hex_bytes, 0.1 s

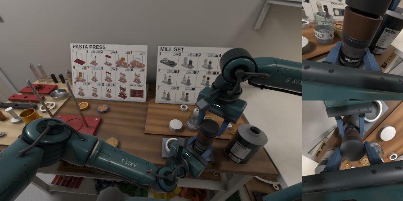R 187 339 276, 0 100 0, -74 0 67, 55. L 189 437 276, 75 18 64, 65 0 -76, 51. Base. Camera 493, 0 64 77, 100 0 0

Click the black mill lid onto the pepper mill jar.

80080280C80080080096D800800800800800800A04800800800
